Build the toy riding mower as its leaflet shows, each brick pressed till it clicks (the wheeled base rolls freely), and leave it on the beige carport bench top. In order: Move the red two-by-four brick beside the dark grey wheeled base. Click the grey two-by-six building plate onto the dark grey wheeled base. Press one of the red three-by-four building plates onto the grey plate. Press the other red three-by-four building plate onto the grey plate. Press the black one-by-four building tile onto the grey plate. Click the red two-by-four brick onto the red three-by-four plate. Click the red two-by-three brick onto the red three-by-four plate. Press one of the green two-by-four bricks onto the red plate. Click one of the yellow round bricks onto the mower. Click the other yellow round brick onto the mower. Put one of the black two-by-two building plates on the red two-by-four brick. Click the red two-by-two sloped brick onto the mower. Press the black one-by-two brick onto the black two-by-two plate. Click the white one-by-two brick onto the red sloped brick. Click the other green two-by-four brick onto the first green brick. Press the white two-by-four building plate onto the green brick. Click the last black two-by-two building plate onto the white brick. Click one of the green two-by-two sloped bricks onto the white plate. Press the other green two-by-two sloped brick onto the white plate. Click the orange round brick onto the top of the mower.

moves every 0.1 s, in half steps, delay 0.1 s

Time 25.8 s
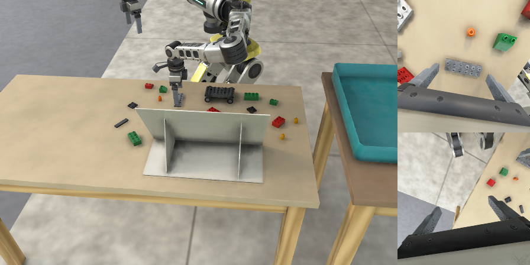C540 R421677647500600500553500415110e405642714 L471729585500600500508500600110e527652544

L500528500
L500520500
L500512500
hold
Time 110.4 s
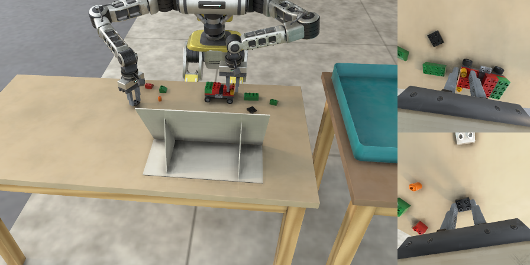C540 R429726578500600499443499418031e388658636 L531715579500600500401500511026e602648588

R613452517502480500500 L562446461500458500500
R621464516502482500500 L577478451500452500500
R625470518500482500500e548492424 L581506450500452500500
R625476518500480500500 L579530451500450498500e542508533
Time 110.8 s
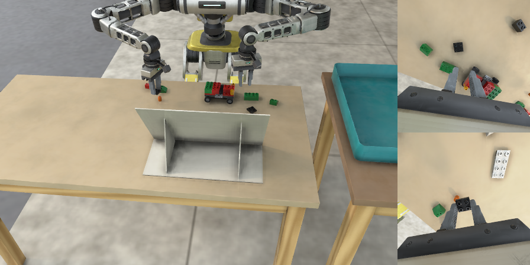C540 R455717582500600500456500410031e396656622 L546709570499600500403499477026e614647596

R625482518500480500500 L569544456500454498500
R627486518500480498500 L541530473500472500500
R627488518500480498500 L513512492
R625492518502482500500
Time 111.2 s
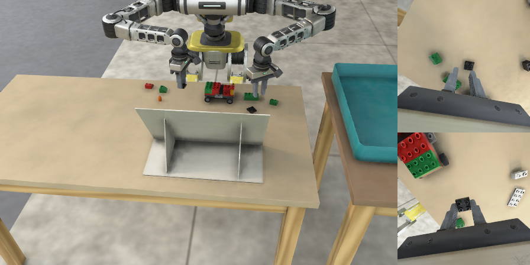C540 R483714586500600500470500405031e413656605 L556715564500600500410500456026e618648599

R627498518500482500500
R627504518500480498500
R617510517500482498500
R572512510500490498500
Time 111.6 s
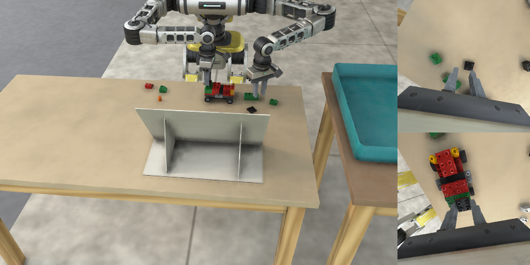C540 R510714590499600500484500401031e438658594 L556715564500600500410500456026e618648599

R525512503
hold
hold
hold
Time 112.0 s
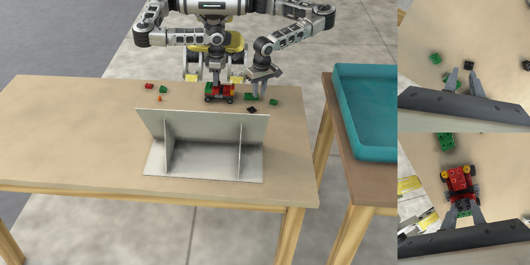C540 R513716590500600500485500401031e441659593 L556715564500600500410500456026e618648599

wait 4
R502506500
R502510500
R500510500
R498508500
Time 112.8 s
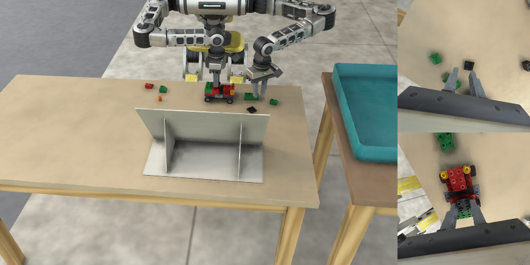C540 R513717590500600500485500401031e441660593 L556715564500600500410500456026e618648599

R496506502
R496506504
R498506504
R502508502
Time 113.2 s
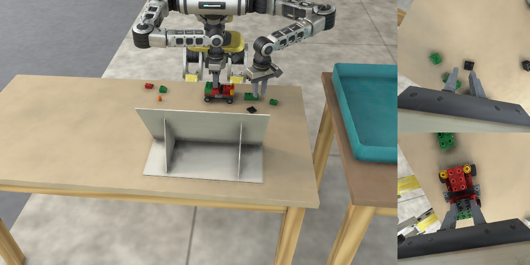C540 R513718590500600500485500401031e441660593 L556715564500600500410500456026e618648599

R502516500
R500524502
hold
hold
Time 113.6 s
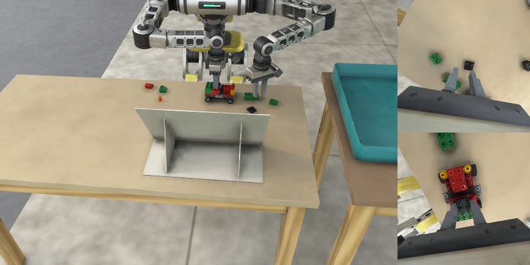C540 R513719590500600500485500401031e441661593 L556715564500600500410500456026e618648599

R498518500
hold
hold
R498510500
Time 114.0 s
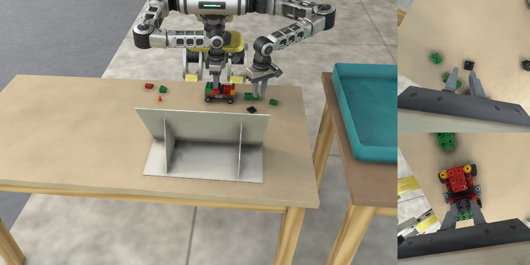C540 R513719590500600500485500401031e441661593 L556715564500600500410500456026e618648599

R498502500500500502514
R498500500500500500511
R498500500500500500500
hold
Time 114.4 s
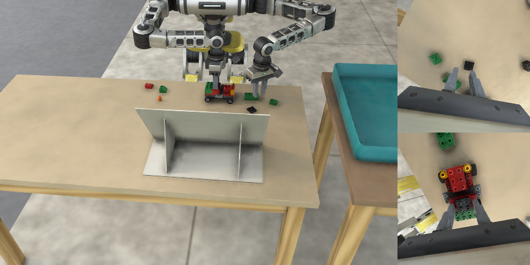C540 R513719590500600500485500401042e441661593 L556715564500600500410500456026e618648599

R500496500
R502472500
R502448500
R500460500
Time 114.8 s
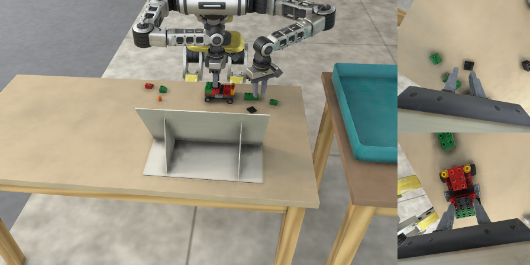C540 R513713590500600500485500401042e441658593 L556715564500600500410500456026e618648599

hold
hold
hold
B500500495
B500500481
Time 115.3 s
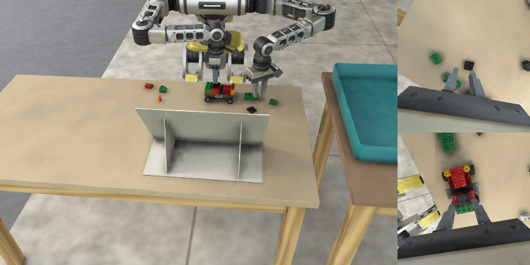C540 R513712590500600500484500401042e440657593 L555715564500600500410500457026e618648599

B499500464
R498500500 B499500454
L498500500 B499500457
B500500472
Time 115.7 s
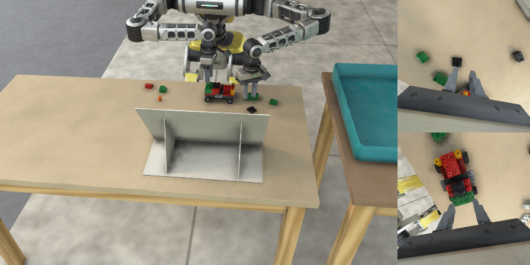C540 R502712592500600500473500404042e431657603 L542715560500600500405500468026e608648587

hold
R502500499 L504500499
hold
L500500500
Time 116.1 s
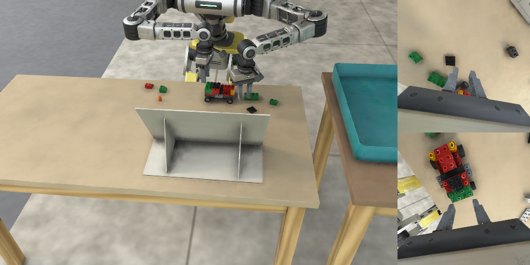C540 R501712592500600500471500404042e430657604 L540715559500600500405500470026e607648585

hold
hold
R446500516500464500514
R393502534500428500500
R372504540500416500500
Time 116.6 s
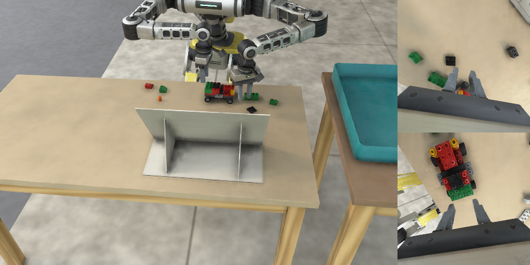C540 R497712593500600500482500402047e426657606 L541715559500600500405500470026e607648585

R374504539500414500500
R374508539502414499500
R372512542502414501500
R374520541501414502500
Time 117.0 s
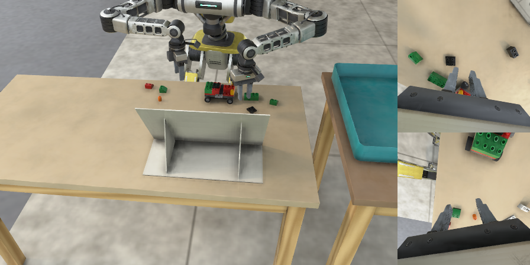C540 R466713602501600500551499414056e395656631 L540715559500600500405500470026e607648585

R376530541501416502500
R382546537501416502500
R397556533501420502500
R437544521501450502500
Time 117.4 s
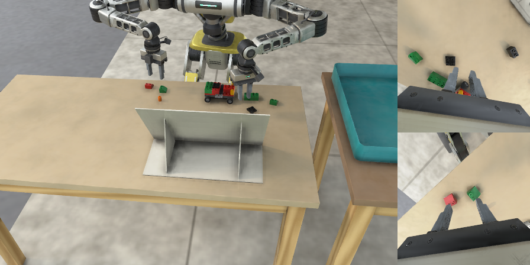C540 R443720610500600500589500454056e385656653 L540715559500600500405500470026e607648585

R479526508501482502500
hold
R500502500500500500500
hold
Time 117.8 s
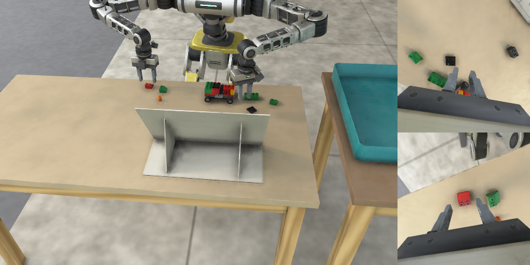C540 R435726612500600500597500475056e383658661 L540715559500600500405500470026e607648585

hold
R504514499
R504526499500502500500
R502528499e502504491
